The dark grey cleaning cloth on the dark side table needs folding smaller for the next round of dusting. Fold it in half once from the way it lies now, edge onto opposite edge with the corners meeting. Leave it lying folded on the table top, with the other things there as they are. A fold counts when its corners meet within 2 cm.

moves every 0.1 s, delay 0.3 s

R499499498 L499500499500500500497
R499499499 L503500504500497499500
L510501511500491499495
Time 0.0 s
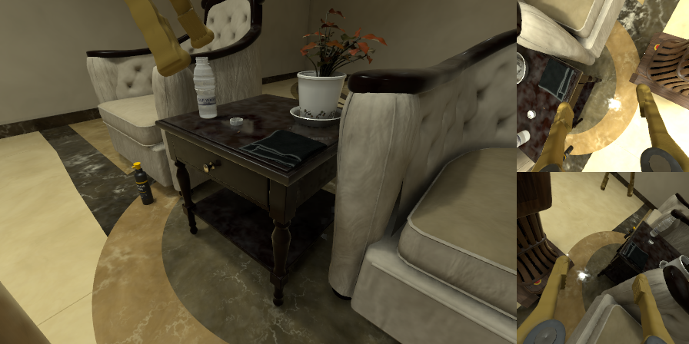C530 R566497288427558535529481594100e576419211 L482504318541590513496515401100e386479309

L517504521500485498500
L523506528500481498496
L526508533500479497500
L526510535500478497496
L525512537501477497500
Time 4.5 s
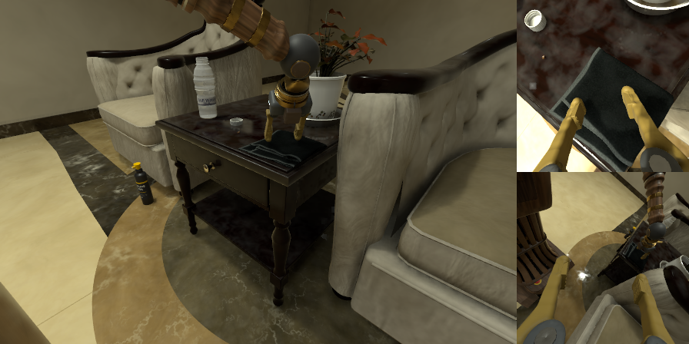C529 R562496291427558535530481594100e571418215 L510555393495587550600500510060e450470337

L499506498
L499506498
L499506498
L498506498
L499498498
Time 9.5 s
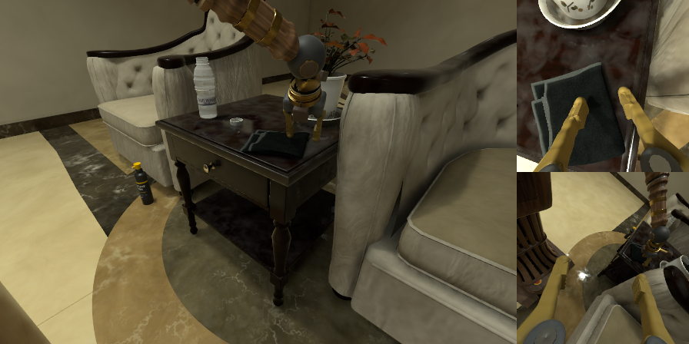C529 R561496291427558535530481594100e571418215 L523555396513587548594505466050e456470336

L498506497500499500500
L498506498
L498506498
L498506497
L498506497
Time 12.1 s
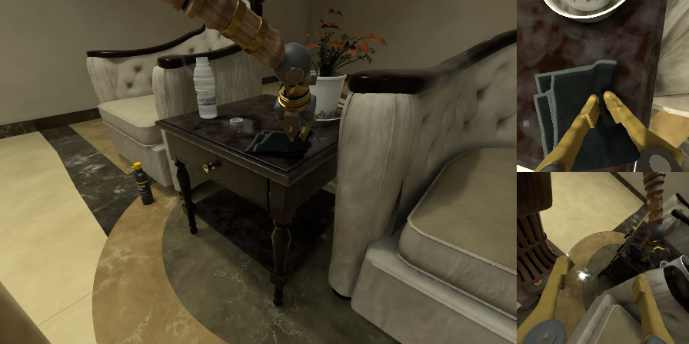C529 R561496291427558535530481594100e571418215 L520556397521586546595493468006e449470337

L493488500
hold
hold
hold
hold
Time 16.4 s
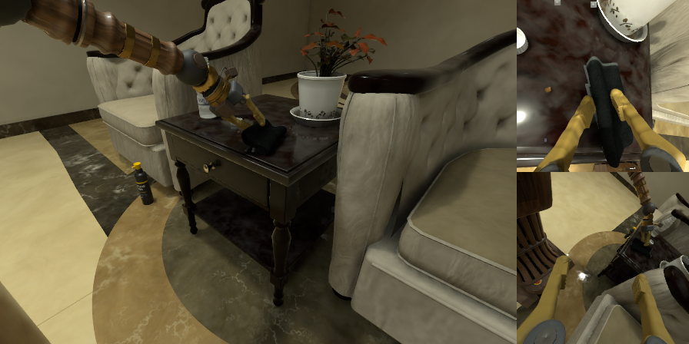C529 R561496291427558535530481594100e571418214 L492550405562572532579444473026e411480332

L502493465506499520500
L507508468506499520500
L508526474506500520500e533500513
L506534482506500516500
L502533490503500510500
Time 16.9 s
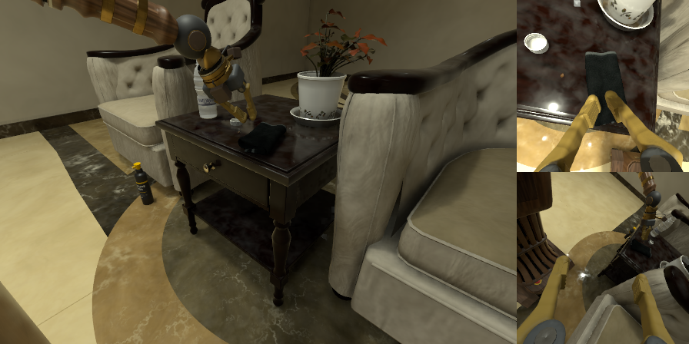C529 R561496291427558535530481594100e571418215 L489544395540583539591470471010e407470331

L501522495
L499511497
hold
hold
hold
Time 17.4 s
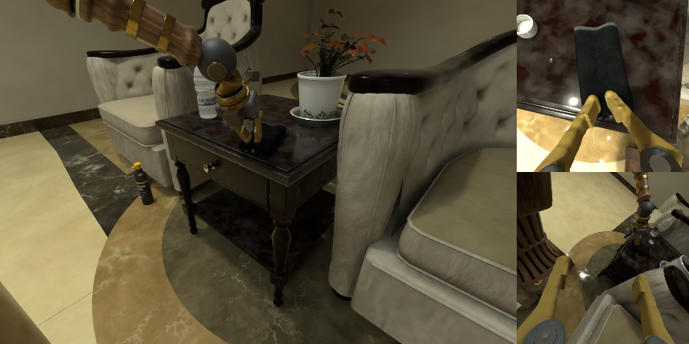C529 R561496291427558535530481594100e571418215 L491556390527586544594485470010e415472333

hold
hold
hold
L498500499
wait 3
L499492498
L498482498500500500525
L494468495
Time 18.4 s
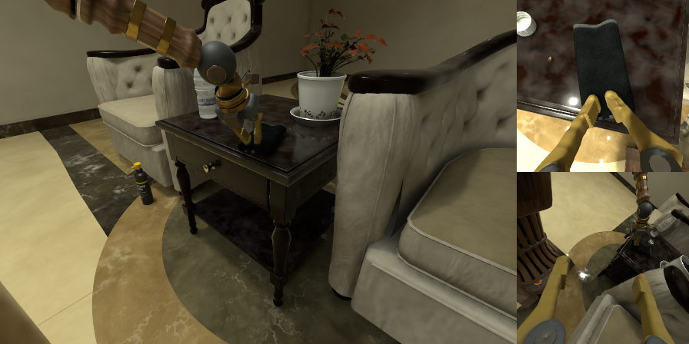C529 R561496291427558535530481594100e571418215 L491556390527586544594485470010e415472333

L490458491500500500540
L485451486500500500540
L483449484500500500540
L482453485500500501531
L485462487
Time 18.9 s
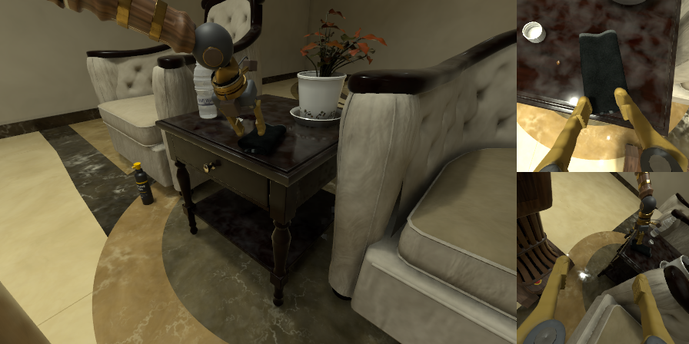C529 R561496291427558535530481594100e571418215 L489545389527586544594485470060e407469330

L490476491
L494488495500500500500
hold
L499499499
hold
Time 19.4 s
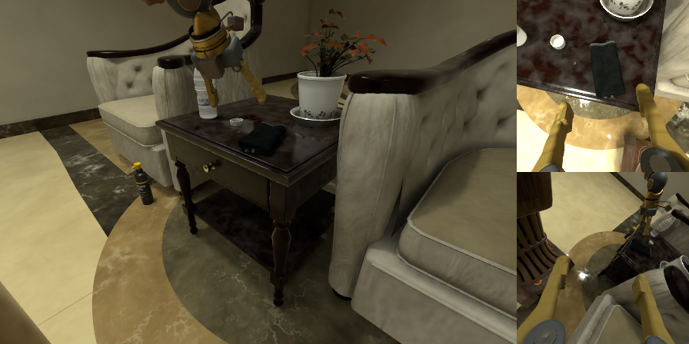C529 R561496291427558535530481594100e571418215 L483529384527586544594486469100e398467326

hold
hold
L502507509499501498483
L506516521498502495460
L510528533497504493460
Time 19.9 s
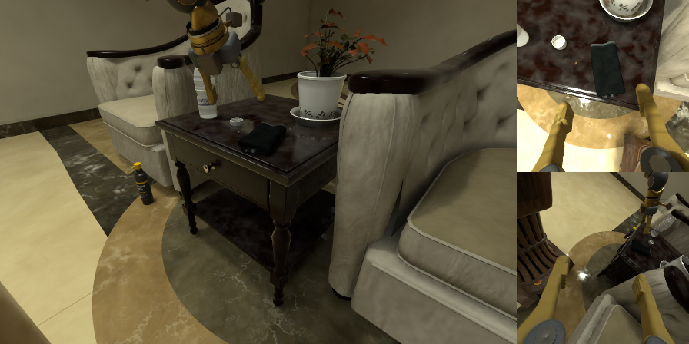C529 R561496291427558535530481594100e571418215 L483529384527586544594486470100e398467326

L513534539497504491460
L513537538497505490475
L511536534497504490500
L508532524498504491500
L505528515499503493500
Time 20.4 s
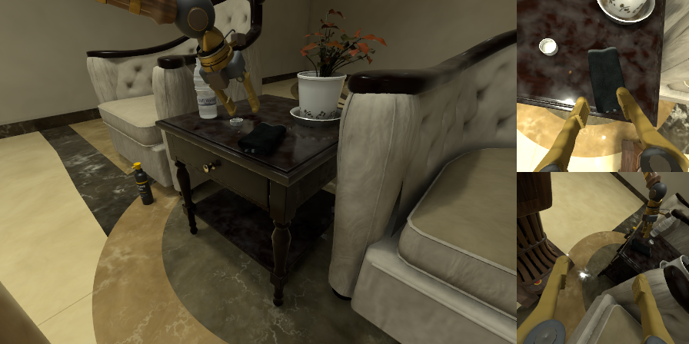C529 R561496291427558535530481594100e571418215 L487540397537585538591475466040e407469331

L502524506500502495500
L501522501
L500516499500500499500
L499511498
L499505498
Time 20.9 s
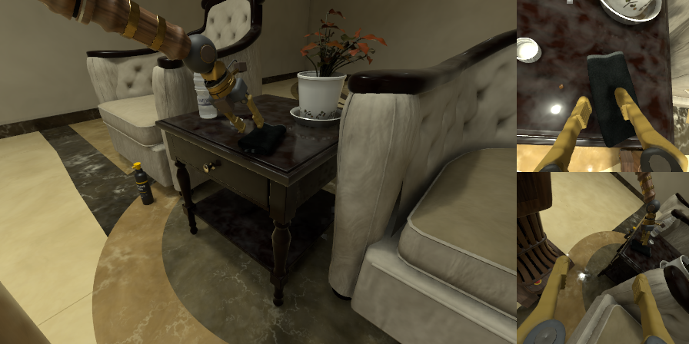C529 R561496291427558535530481594100e571418214 L490553404547581534586466463040e415475333

hold
hold
hold
L501498497500500500482
L502497496501500500460
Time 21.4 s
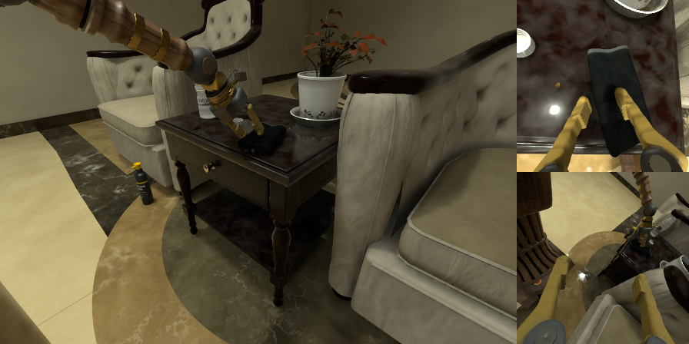C529 R561496291427558535530481594100e571418215 L490557404547582534586466463040e416477334

L503498496
L502498496
L502499497
L502498497
L502496497
L501494497
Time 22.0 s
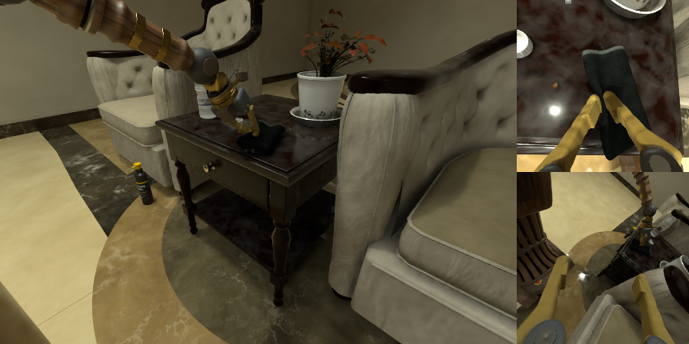C529 R561496291427558535530481594100e571418215 L491557404547581534586466463005e417476334

L501488497
L500484497
L500485497
hold
L499496498
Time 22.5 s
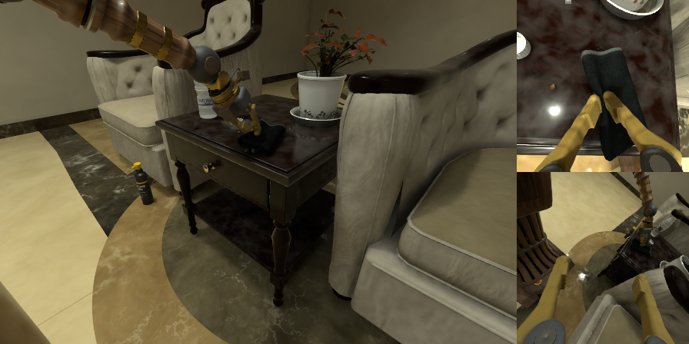C529 R561496291427558535530481594100e571418215 L492554404547581534586466463005e416475334

hold
hold
L502497496497497493500
L506496494494495486500
L508497493492494480500
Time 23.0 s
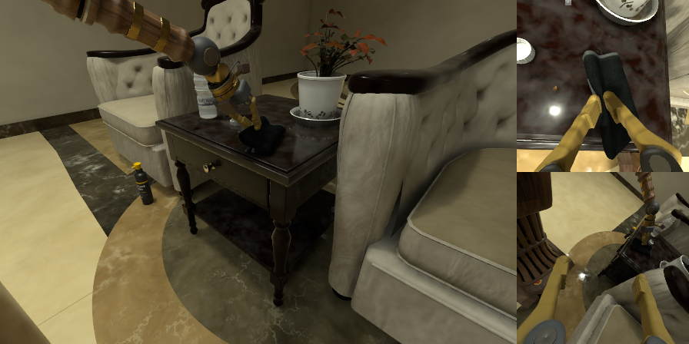C529 R561496291427558535530481594100e571418215 L492552403547581534586466463005e416474334

L508499493493494480500
L506503494495495485500
L505506495
L503505496
hold
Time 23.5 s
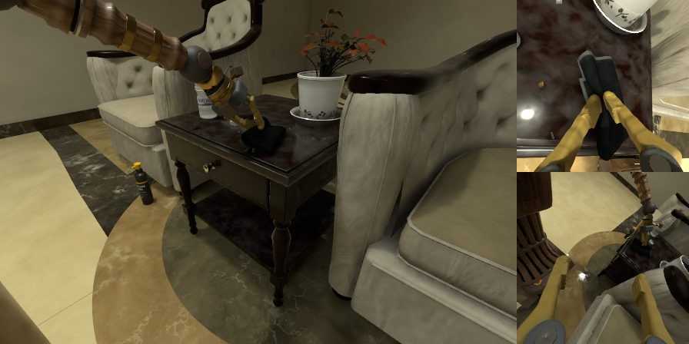C529 R561496291427558535530481594100e571418215 L495552402562572531578443473005e412479332

hold
hold
hold
hold
hold
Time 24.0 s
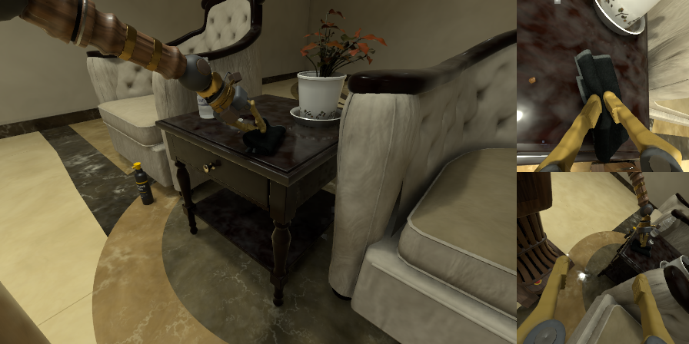C529 R561496291427558535530481594100e571418215 L496554401564570531577441475005e412481332

L500497498
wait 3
L502495498
L504492497
L505494496
L504499496
L502503497
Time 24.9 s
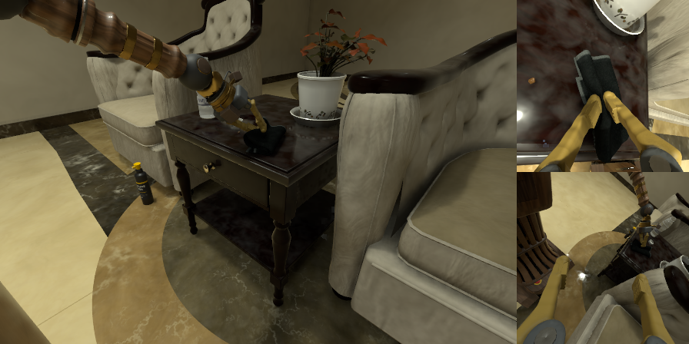C529 R561496291427558535530481594100e571418215 L497553401564570531577441475005e413480332

L501503498
L500501498
L499500498500500500521
hold
hold
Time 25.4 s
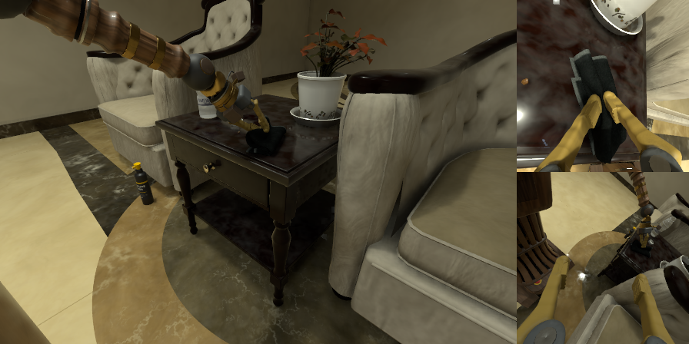C529 R561496291427558535530481594100e571418215 L498553401564570531577441475005e414480333

hold
L499497498
L493494498
L487489498501500501500
L480480497502500507503
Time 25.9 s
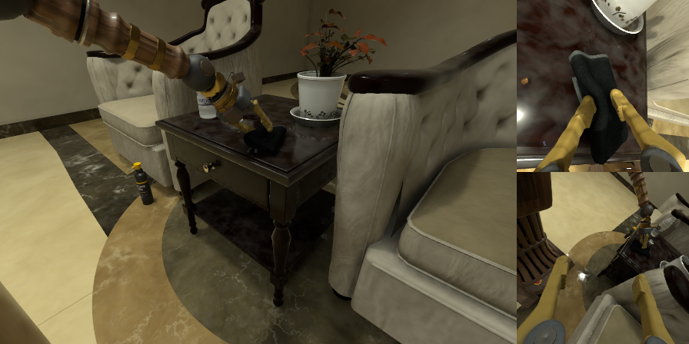C529 R561496291427558535530481594100e571418215 L498554401564570531577441475026e414480333

L477475495504500512500
L483478495504499511500
L489488497
hold
hold
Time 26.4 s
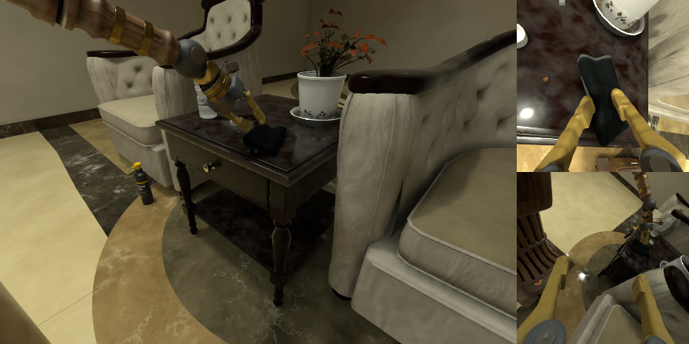C529 R561496291427558535530481594100e571418215 L491547400557575534582450473029e408474331

L499498498
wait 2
L497488495501501504516
L494477491502501508540e504494502
L491465485504500512538e499487499
L489461480505500515540e497487498
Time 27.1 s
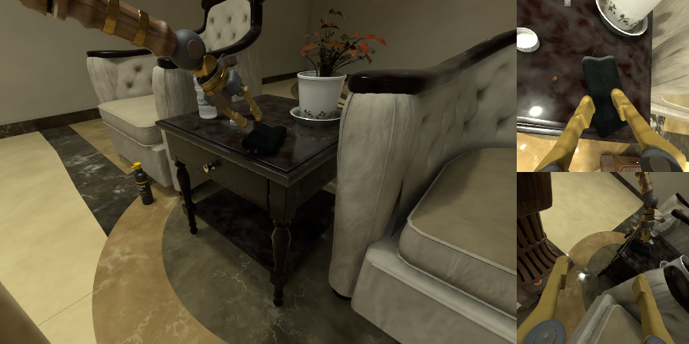C529 R561496291427558535530481594100e571418215 L490546400555576535583452473029e407473331

L488461477506500516527e498485498
L488463477505500516513
L489471479504500514500
L492479483503500511500
L495489489
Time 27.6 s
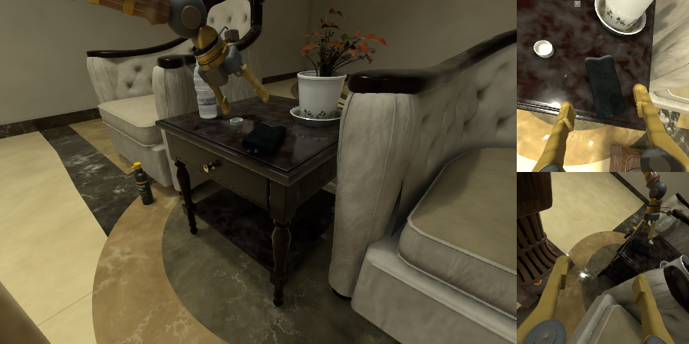C530 R566497288427558535529481594100e576420211 L491532390540582540591470470098e406468324

L497495494
L498498497
hold
hold
hold
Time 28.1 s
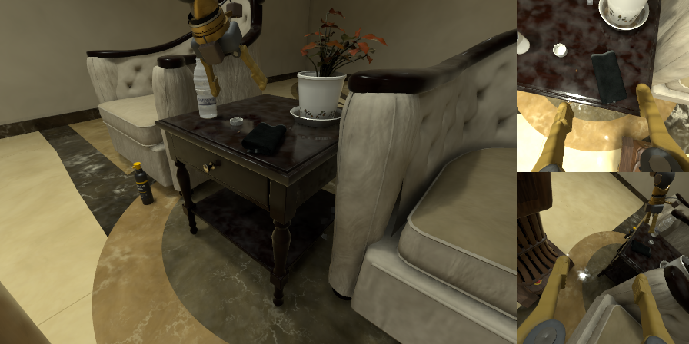C530 R566497288427558535529481594100e576419211 L489526385530585543594482469100e404467323

hold
hold
L499500498
hold
hold
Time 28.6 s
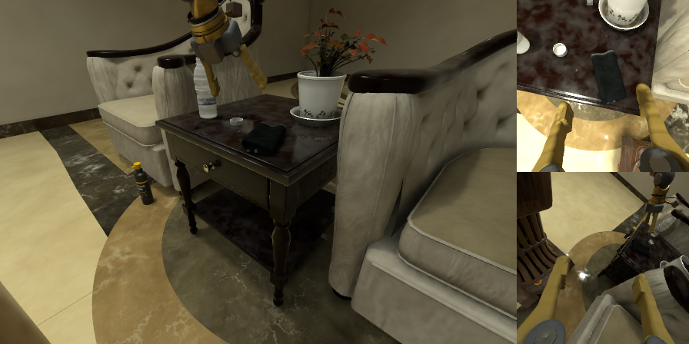C530 R566497288427558535529481594100e576419211 L489525385530585543593482469100e404467323

hold
hold
hold
hold
hold
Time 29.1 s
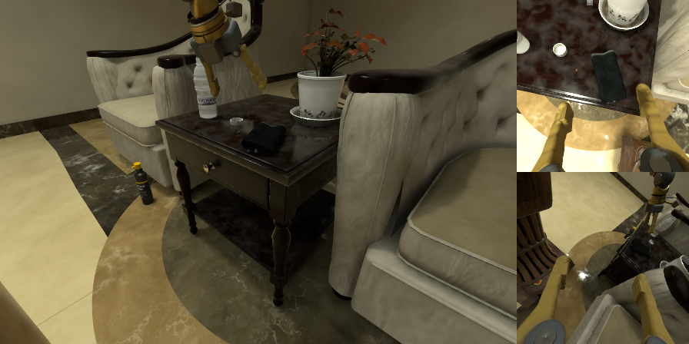C530 R566497288427558535529481594100e576419211 L489525385530585543593482469100e404467323

done
